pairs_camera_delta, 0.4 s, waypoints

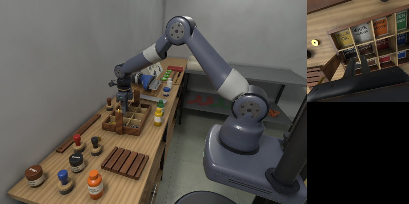R -155 47 927, -4 89 45, 20 -43 88, 18. Base. Camera 564, 5 -89 -45

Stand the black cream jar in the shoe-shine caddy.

position x=+1 y=-1 z=-1 rotation rx=-0.3 ry=-0.2 rz=+0.1 | base forward=+18 left=+2 turn_left=+0.0
